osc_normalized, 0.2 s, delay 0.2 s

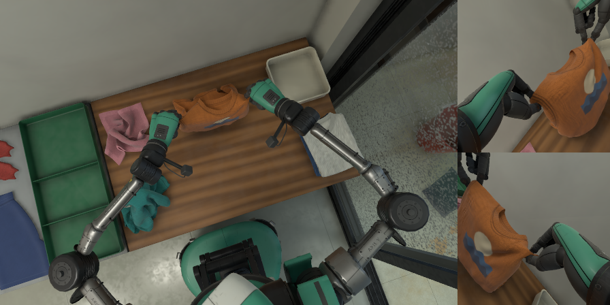R 638 -239 234, 41 22 -88, 77 43 47, 0, tips 15 36 125, 17 52 126, 6 45 63, -10 43 56, -22 42 51. L 637 -10 238, 40 -26 -88, -74 47 -48, 0, tips 15 -36 125, 17 -51 125, 7 -45 63, -10 -43 56, -22 -42 51. Base. Camera 341 -74 1164, 16 -5 -99, -32 -95 0

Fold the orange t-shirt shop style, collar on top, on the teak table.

[-0.001, 0.001, -0.003, 0.000, 0.000, 0.000, 1.00, 0.000, 0.000, 0.000, 0.000, 0.000, 0.000, 0.000, 0.000, 0.000, 0.000, 0.000, 0.000, 0.000, 0.000, 0.000, 0.000, -0.001, -0.006, 0.000, 0.000, 0.000, 0.99, 0.000, 0.000, 0.000, 0.000, 0.000, 0.000, 0.000, 0.000, 0.000, 0.000, 0.000, 0.000, 0.000, 0.000, 0.000, 0.000, 0.000, 0.000]
